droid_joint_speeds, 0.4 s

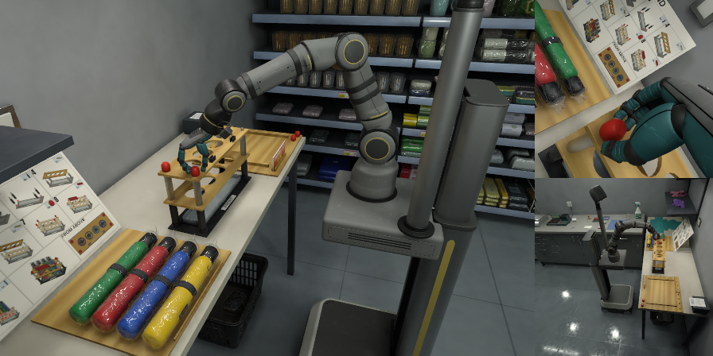R joints 2 18 34 96 -27 34 26, 513 233 1069, -1 0 -100, 94 33 -1, 24, tips 12 21 105, 18 59 105, 3 56 105. Torso joints 579. Base. Camera 75 965 1524, 27 -82 -51, -95 -30 -2

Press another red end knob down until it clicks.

[0.02, -0.02, 0.02, -0.05, 0.05, 0.07, -0.05, 0.67, 0.000, 0.000, 0.000, 0.000, 0.000, 0.000, 0.000, 0.009, 0.000, 0.000, 0.000, 0.000, 0.000]
